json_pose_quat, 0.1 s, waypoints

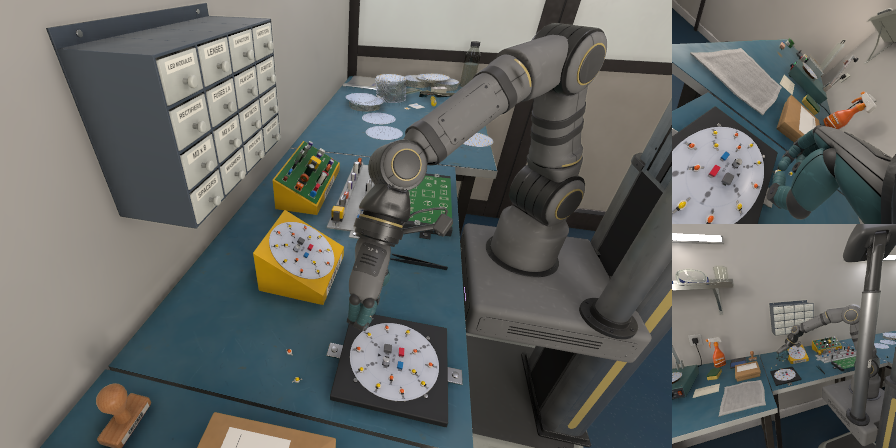R 355 360 81, 1 0 -100, 23 97 0, 0, tips 14 28 91, 16 44 92, 5 37 59. Base. Camera 325 704 488, 18 -80 -58, -97 -22 1
{"arm": {"position": [0.355, 0.360, 0.081], "rotation": [0.003, 0.114, 0.994, -0.001], "gripper": 0.000, "thumb": [0.014, 0.028, 0.091], "index": [0.016, 0.044, 0.092], "middle": [0.005, 0.037, 0.059]}, "base": [0.000, 0.000, 0.000]}

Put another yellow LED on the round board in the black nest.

{"arm": {"position": [0.340, 0.378, 0.037], "rotation": [0.000, -0.053, 0.999, -0.001], "thumb": [0.015, 0.031, 0.089], "index": [0.016, 0.042, 0.091]}, "base": [0.000, -0.001, 0.000]}
